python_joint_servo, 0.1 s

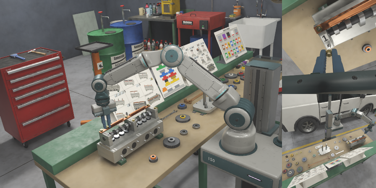R joints 73 45 27 72 -20 68 -115, 389 -521 221, -1 0 -100, -94 35 1, 12. Torso joints 571. Base. Camera 1106 508 906, -63 -67 -40, -70 71 -9
arm.servo_j([1.271, 0.784, 0.468, 1.262, -0.357, 1.185, -2.000])
arm.gripper.move(0.012)
torso.move(0.571)
base.move(0.000, 0.000, 0.000)

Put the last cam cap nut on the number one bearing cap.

arm.servo_j([1.269, 0.804, 0.458, 1.298, -0.367, 1.131, -1.990])
arm.gripper.move(0.000)
